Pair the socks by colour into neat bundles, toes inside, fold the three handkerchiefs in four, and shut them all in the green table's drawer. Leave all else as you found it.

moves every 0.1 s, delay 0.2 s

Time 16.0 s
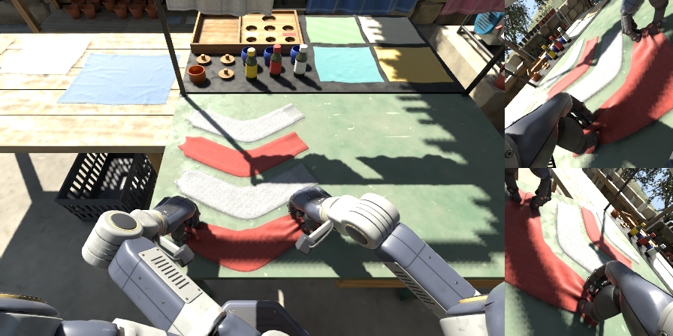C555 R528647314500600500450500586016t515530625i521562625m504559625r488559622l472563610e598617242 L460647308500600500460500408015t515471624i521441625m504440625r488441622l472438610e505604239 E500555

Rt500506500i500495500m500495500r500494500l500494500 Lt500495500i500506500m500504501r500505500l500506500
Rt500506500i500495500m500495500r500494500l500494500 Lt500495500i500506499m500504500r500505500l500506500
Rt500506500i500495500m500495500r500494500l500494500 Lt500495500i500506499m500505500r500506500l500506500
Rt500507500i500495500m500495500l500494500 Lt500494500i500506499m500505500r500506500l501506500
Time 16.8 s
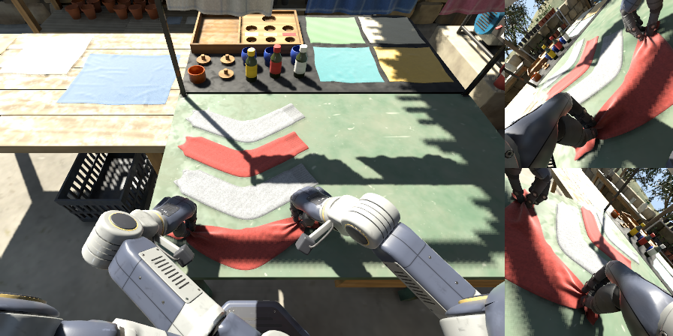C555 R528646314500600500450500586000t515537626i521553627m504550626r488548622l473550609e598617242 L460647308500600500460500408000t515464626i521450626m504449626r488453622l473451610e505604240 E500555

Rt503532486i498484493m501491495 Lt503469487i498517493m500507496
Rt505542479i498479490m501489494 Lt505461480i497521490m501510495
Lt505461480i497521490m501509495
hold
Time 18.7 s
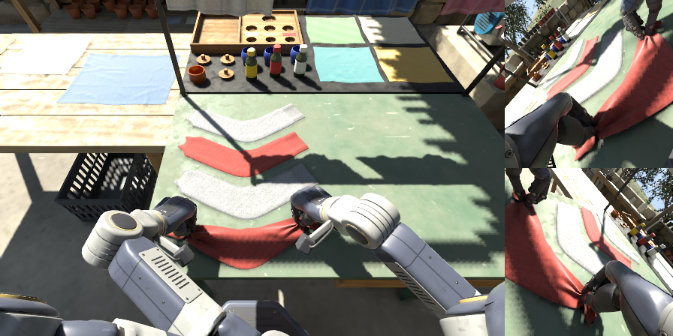C555 R528647314500600500449500586000t515540625i520553626m502549626r488547622l473549609e598617242 L460647308500600500460500408000t514461625i522450625m504451625r488453622l473451610e505604239 E500555

R499483500m503489494 L499483499
R500479499 L499480499
R499476499 L499477500
R499475501 L499475500
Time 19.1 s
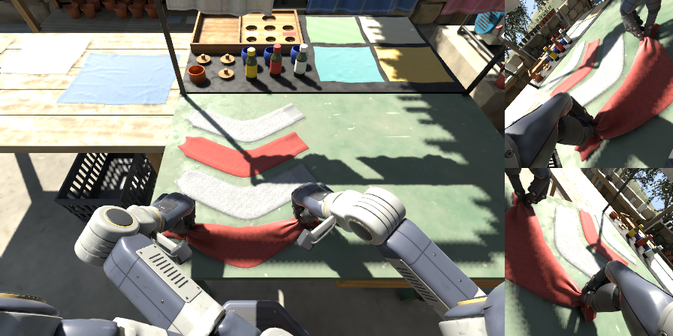C555 R529640314500600500449500586000t516540625i521553626m506550626r488547622l473549609e597618244 L460640308500600500460500408000t514460625i522450626m504450625r488453622l473451610e505605241 E500555

R499475502 L499474502
R499474503 L499474503
R499474504 L499475504
R499475505 L499476505
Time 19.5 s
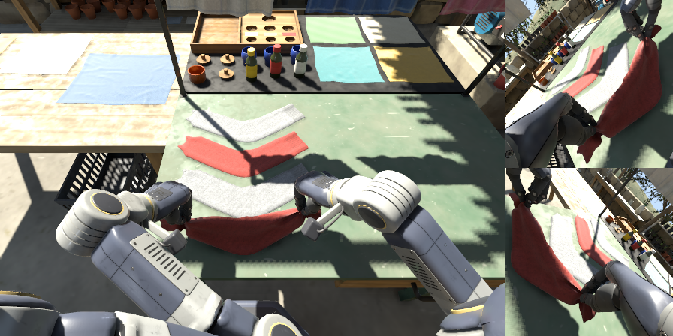C555 R529629315500600500449500586000t517540625i521553626m507550626r488547622l473549609e595619253 L460629309500600500460500408000t514459624i522450626m504450625r488453622l473451610e503607247 E500555

R500477505 L499477505
R499479505 L499479505
R499482504 L499483504e505488523
R499486504 L499487503e510481520
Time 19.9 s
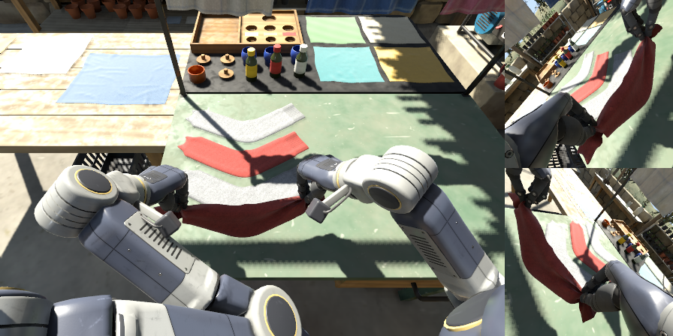C555 R529619317500600500449500586000t517540625i521553626m507550626r488547622l473549609e595616263 L460620311500600500460500408000t513459624i522450626m503450625r488453622l473451610e502608255 E500555

R499492502 L500492501e506487511
L499497500e502496504
hold
hold
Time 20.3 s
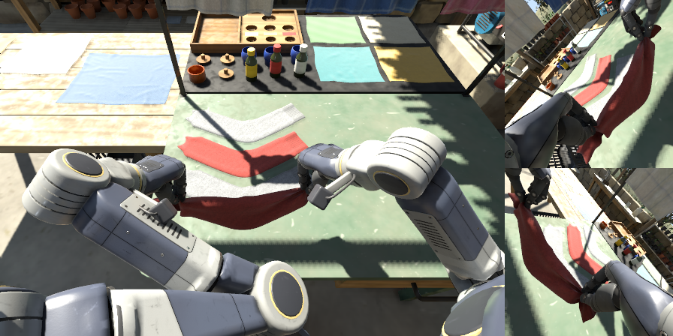C555 R528614319500600500450500586000t517540625i521553626m507550626r488547622l473549609e596612271 L460615312500600500460500408000t513459624i522450626m503450625r488453622l473451610e504602263 E500555

hold
R500500499
hold
hold
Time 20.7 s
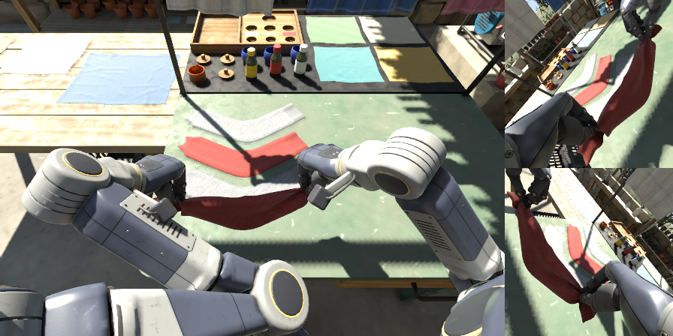C555 R529615319500600500450500586000t517540625i521553626m507550626r488547622l473549609e596612270 L460615313500600500460500408000t513459624i522450626m503449625r488453622l473451610e504602263 E500555

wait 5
R499499500 L500500500
R499499504 L499499504e502495504
R499498509 L499498509e504490509
R498498512 L499498513e506485512
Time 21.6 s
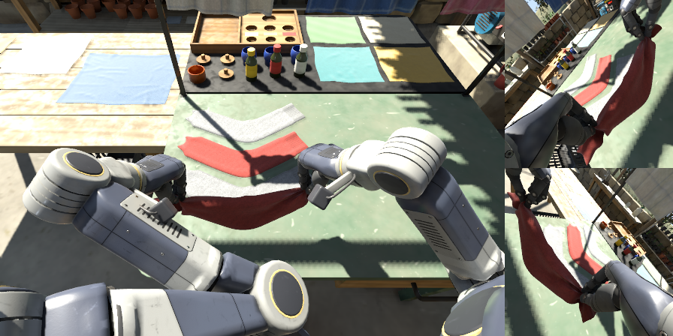C555 R529615320500600500450500586000t517540625i521553626m507550626r488547622l473549609e596612271 L460615314500600500460500408000t513459624i522450626m503449625r488453622l473451610e504601264 E500555

R498498514 L498498515e508481513
R499498516 L498498516e507480513
R499498517 L498498517e503486513
R498498518 L499499519e499493512
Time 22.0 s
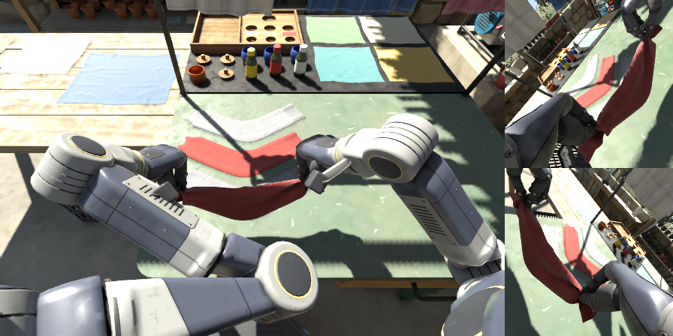C555 R528614326500600500449501586000t517540625i521553626m507550626r488547622l473549609e596610275 L459614320500600500460500408000t513459624i522450626m503449625r488453622l473451610e507594269 E500555

R498498520 L498499520
R499499521 L498499521
R499499522 L499499523
R499500523 L499500524
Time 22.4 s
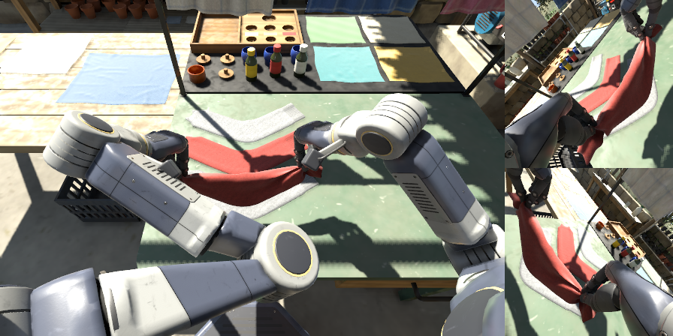C555 R528613335500600499449501586000t517540625i521553626m507550626r488547622l473549609e596607280 L459614330500600500460500408000t513459624i522450626m503449625r488453622l473451610e506591275 E500555

R499501524 L499501524
R499502525 L500502525e495494512
R499503525 L500503526e496493512
R500504524 L499504525
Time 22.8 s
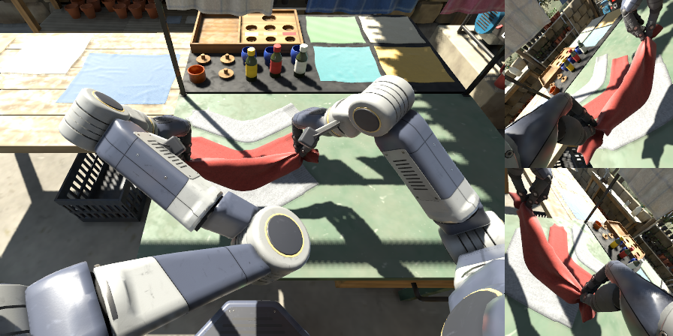C555 R528614346500600499449501586000t517540625i521553626m507550626r488547622l473549609e594604285 L459614341500600500460500408000t513459624i522450626m503449625r488453622l473451610e504589280 E500555

R500506523 L499505524
R499510521 L499509522
R499515519 L499514520
R499517518 L499517519
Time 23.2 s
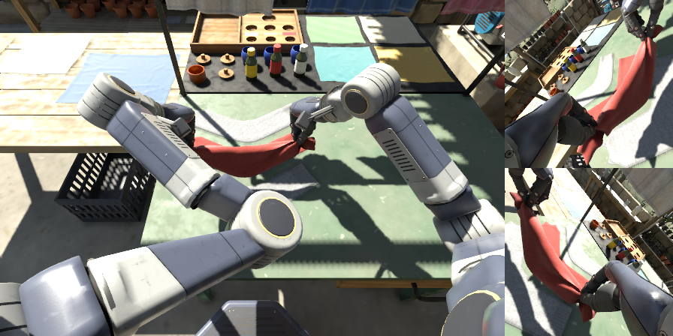C555 R528617357500600499449501586000t517540625i521553626m507550626r488547622l473549609e592603289 L459617352500600500460500408000t513459624i522450626m503449625r488453622l473451610e501589285 E500555

R499518518 L499518518
R500518518e496500503 L500518517
R500517517e496499503 L500518517
R499516515e495500503 L499517516
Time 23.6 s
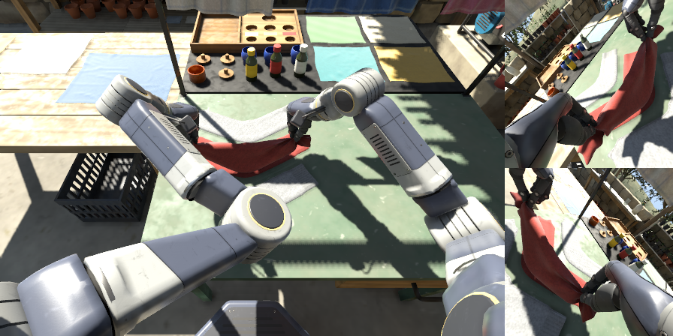C555 R528626366500600499449501586000t517540625i521553626m507550626r488547622l473549609e590603290 L459625361500600500460500408000t513459624i522450626m503449625r488453622l473451610e498591287 E500555

R499517514e494502503 L499517515
R499517513e494502503 L499517513
R500516511e495502503 L499517512
R500515509 L500516510
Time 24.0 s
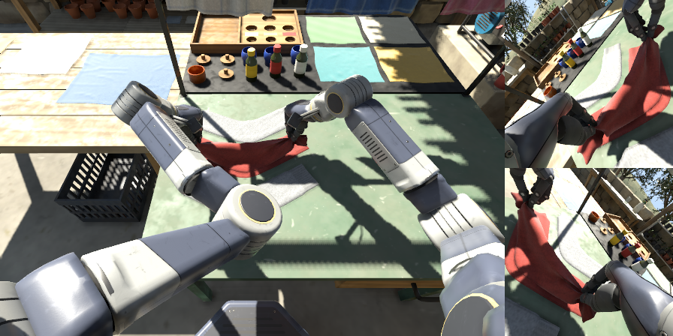C555 R528634373500600499449501586000t517540625i521553626m507550626r488547622l473549609e587604292 L459633368500600500460500408000t513459624i522450626m503449625r488453622l473451610e495593289 E500555

R499515508 L500516508
R499514506 L499515506
R499513504 L499514504
R499512503 L500512503
